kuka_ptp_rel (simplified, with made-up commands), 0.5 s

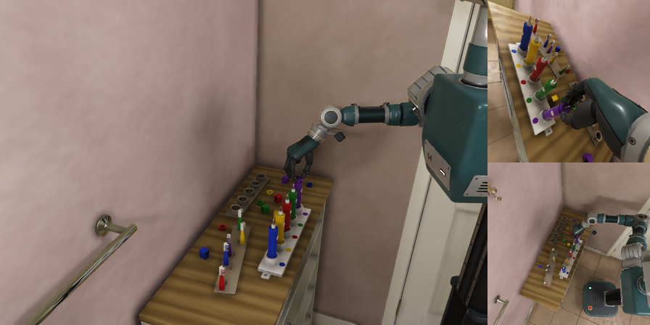R joints -47 51 37 111 79 -53 -31, 332 -432 1019, 0 0 -100, 94 35 0, 17, tips 15 31 125, 24 63 125, 7 62 124, -10 43 56, -22 42 51. Torso joints 901. Base. Camera 489 792 1703, 2 -89 -46, -100 -3 1

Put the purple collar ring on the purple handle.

PTP_REL {A1 0.31, A2 -0.03, A3 -0.69, A4 -0.46, A5 -0.09, A6 0.42, A7 -0.30}
GRIP(1.7)
SET_thumb({thumb_x 0.6, thumb_y 3.8, thumb_z -1.5})
SET_index({index_x -0.8, index_y -2.0, index_z -0.2})
SET_middle({middle_x -0.7, middle_y -1.1, middle_z -0.5})
